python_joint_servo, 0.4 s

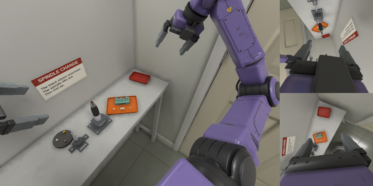R joints -41 89 -89 108 40 144 6, 396 -466 310, 47 1 -88, -61 -72 -33, 94. L joints 136 46 73 113 112 54 -45, 462 4 278, 30 -67 -68, 93 7 35, 94. Torso joints 612. Base. Camera 113 -56 532, 54 -48 -70, -67 -75 0
right.servo_j([-0.714, 1.547, -1.562, 1.892, 0.704, 2.505, 0.101])
right.gripper.move(0.094)
left.servo_j([2.370, 0.796, 1.278, 1.979, 1.961, 0.948, -0.785])
left.gripper.move(0.094)
torso.move(0.612)
base.move(0.000, 0.000, 0.000)

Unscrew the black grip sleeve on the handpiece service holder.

right.servo_j([-0.716, 1.552, -1.565, 1.890, 0.709, 2.498, 0.108])
left.servo_j([2.370, 0.798, 1.278, 1.977, 1.962, 0.950, -0.788])
base.move(0.002, 0.000, -0.018)
